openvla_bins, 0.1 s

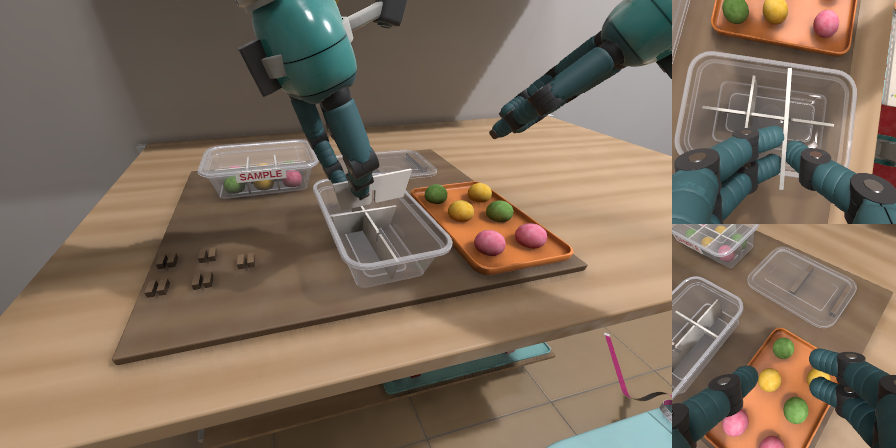R 197 -116 310, -47 38 79, 65 -45 61, 37, tips 0 -27 146, 12 26 147, -12 26 147. L 18 -42 268, 34 69 64, 35 54 -77, 0, tips 0 8 145, 12 -7 146, -12 -8 147. Base. Head -14 36. Camera 233, 0 -81 -59

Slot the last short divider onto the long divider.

128 128 128 128 128 128 74 128 128 128 128 128 128 128 128 128 130 132 132 129 131 131 0 128 128 128 128 128 128 128 128 128 128 128 128 128 128
